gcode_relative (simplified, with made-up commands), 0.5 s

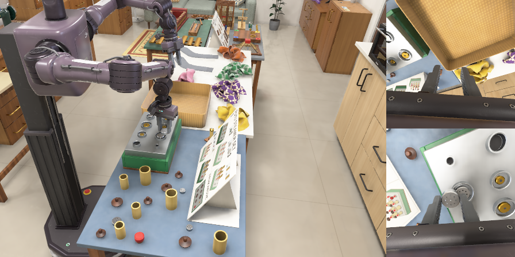R 444 -68 166, 0 0 -100, -91 41 0, 34. L 483 308 306, 20 -17 -96, 65 76 0, 36. Base. Camera 537 -1143 937, 2 81 -58, 100 -1 3

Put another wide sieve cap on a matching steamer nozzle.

T1 G91 G1 X2.0 Y116.5 Z6.2 A0.0 B0.0 C0.0 S31.2
